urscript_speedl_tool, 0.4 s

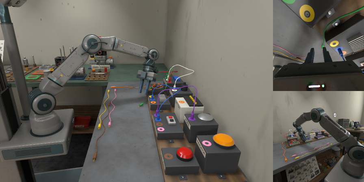R 39 426 1051, -23 91 -35, 83 -1 -56, 28. Camera 495, 0 37 93, 100 0 0

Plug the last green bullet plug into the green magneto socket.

speedl(in_tool([-0.046, 0.030, 0.105, 0.08, -0.01, 0.17]), a=5)
rq_move(211)
